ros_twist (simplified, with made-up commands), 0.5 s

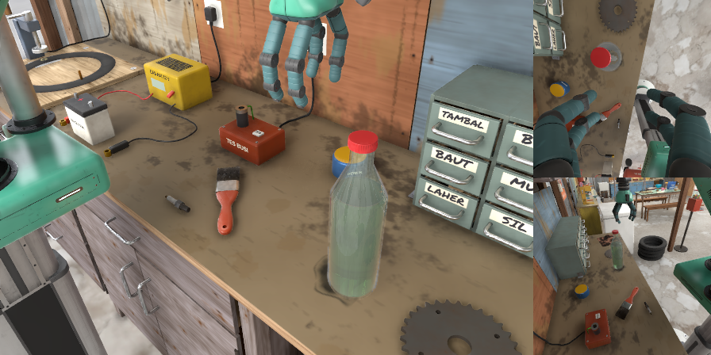R 468 351 399, 0 0 -100, 13 -99 0, 70, tips 19 -43 147, 18 43 147, -18 43 146, -18 -43 146. Camera 817 -86 643, -58 57 -58, 73 68 -6

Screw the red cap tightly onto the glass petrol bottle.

finished: true
